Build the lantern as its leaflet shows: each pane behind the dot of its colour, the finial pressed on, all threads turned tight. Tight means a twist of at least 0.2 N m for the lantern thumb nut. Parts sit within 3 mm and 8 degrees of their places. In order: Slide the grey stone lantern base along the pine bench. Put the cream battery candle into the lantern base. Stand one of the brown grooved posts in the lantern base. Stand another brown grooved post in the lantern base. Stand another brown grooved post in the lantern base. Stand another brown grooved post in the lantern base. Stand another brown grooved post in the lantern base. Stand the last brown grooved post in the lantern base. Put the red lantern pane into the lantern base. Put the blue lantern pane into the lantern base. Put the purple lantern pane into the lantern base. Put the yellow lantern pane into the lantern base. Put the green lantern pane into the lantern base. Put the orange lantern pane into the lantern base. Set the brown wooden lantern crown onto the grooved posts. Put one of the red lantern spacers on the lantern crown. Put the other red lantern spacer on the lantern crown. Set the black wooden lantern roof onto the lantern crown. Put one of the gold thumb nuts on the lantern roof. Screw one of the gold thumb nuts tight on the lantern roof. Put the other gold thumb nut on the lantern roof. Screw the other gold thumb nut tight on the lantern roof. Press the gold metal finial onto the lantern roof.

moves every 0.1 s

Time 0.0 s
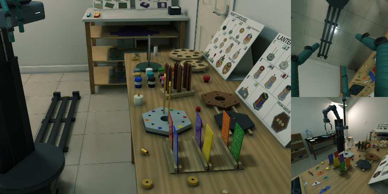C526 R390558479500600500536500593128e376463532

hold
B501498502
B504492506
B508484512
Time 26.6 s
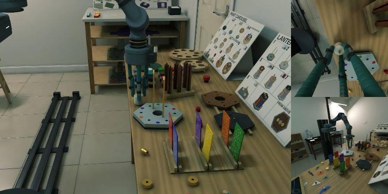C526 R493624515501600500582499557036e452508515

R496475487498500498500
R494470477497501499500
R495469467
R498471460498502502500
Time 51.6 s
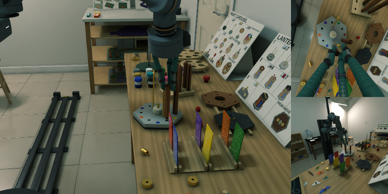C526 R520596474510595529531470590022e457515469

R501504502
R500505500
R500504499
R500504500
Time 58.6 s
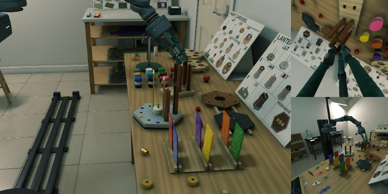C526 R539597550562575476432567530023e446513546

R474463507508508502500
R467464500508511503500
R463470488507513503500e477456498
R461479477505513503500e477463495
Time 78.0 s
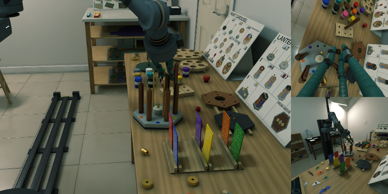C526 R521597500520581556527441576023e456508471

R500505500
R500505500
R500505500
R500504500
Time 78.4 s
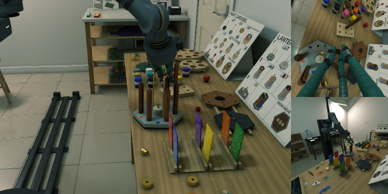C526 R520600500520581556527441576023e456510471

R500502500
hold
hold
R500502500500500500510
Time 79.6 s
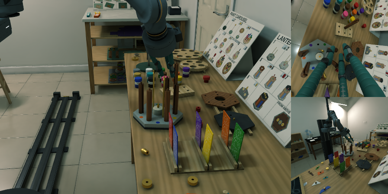C526 R520592499522582553521443580031e454502472

R500470511482482486500
R501472521478479485500
R503477530476478485500
R504483539474477486500
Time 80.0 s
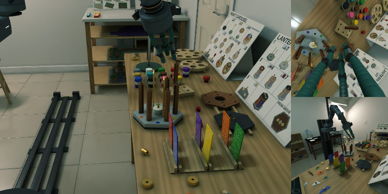C526 R520580507529590534485469594031e448485488

R505490545473477488500
R507497548474478490500
R508504550474478491500
R509510549473478493500
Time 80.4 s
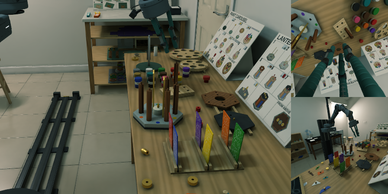C526 R523578527537593509451511587031e445481512

R510516547473479495500
R509521539474481497500
R508524529477483498500
R507524517481485499500
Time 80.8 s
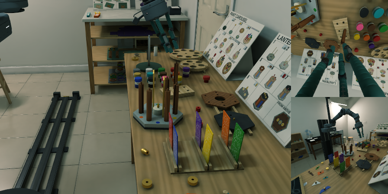C526 R526586544542590487430541558031e446494534

R506523508484488500500
R505520504488492500500
R503515502494496500500
R502509501498498500500
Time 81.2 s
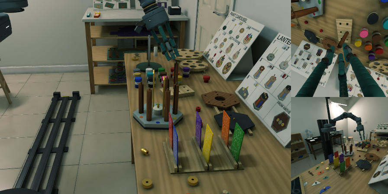C526 R528595547544587477423550541031e447506541

R501504499
hold
hold
hold
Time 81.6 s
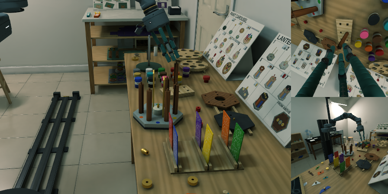C526 R528596546544587477423550540031e447506541

R500505500
R501511499
R503515499
R503515499
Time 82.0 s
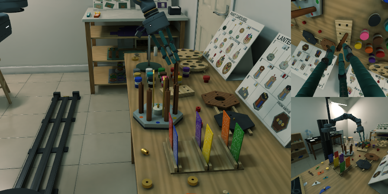C526 R529600546544587477423550540031e448510541

R502512499
R501508499
R501504499
hold
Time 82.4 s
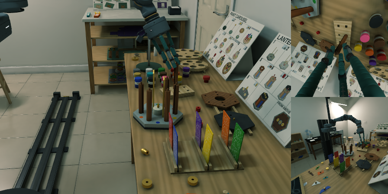C526 R529603546544587477423550540031e449513541

hold
hold
R500499500500500500487
hold
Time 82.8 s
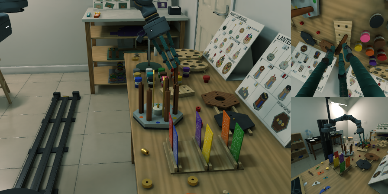C526 R530603546544587477423550540027e449513541

hold
hold
hold
R500498500
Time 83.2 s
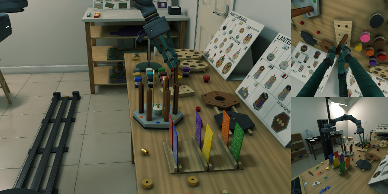C526 R530603546544587477423550540023e449513541

R500490500500500500505
R498482498
R491476489500499501500
R483475477500498502500
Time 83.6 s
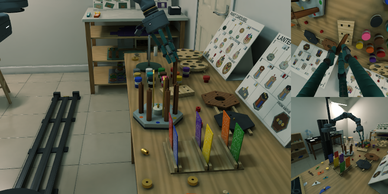C526 R527595542544587477423550539023e448505539

R475479466500497502500e488453482
R470486459500497503500e485458479
R468491457500497503500
R468495456499497503500
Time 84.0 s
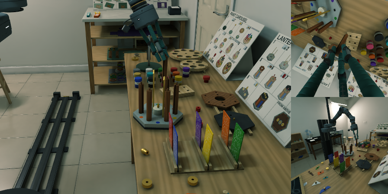C526 R515589525544588480420548535023e442486530

R470500456499497502500
R472504457500497501500
R476507463500497500500
R481510469499498499500
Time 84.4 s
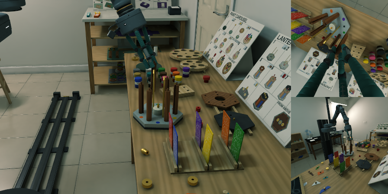C526 R504591507545588483418548531023e436479520

R488513477499499499500
R494515483500499498500
R498514489
R499511494
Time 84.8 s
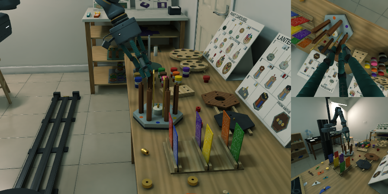C526 R502597501547587483418549530023e432485517

R500506499499500499500
R501502500
hold
hold
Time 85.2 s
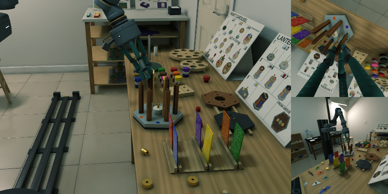C526 R502598501547586483419550529023e431488518

hold
hold
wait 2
R500502501
R500504501
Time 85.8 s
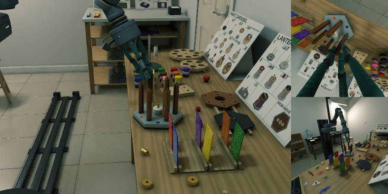C526 R502598501547586483419550529023e431488518

R500504500
R500504500
R500504500
R500505500
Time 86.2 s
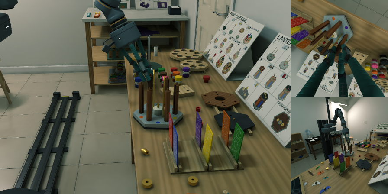C526 R502600501547586483419550529023e431490518

R500505500
R500504500
R500504500
R500504500
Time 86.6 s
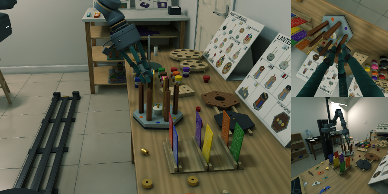C526 R502602501547586483419550529023e431492518

hold
hold
hold
hold
